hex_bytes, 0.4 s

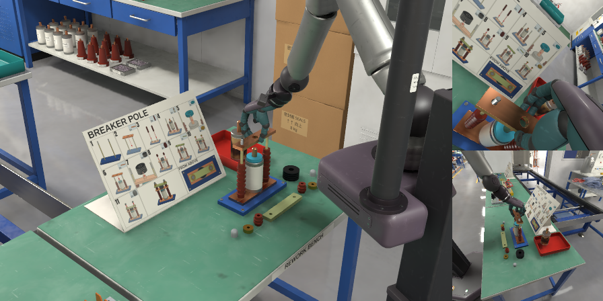R 90 750 1460, 0 100 2, -76 -1 65, 30, tips 15 23 124, 25 69 125, 7 69 125, -10 43 56, -22 42 51. Camera 1756, 0 48 88, 100 -1 0

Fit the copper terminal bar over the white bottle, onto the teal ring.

8017FA816800800800D69800800800800800800800800800800800800800800800
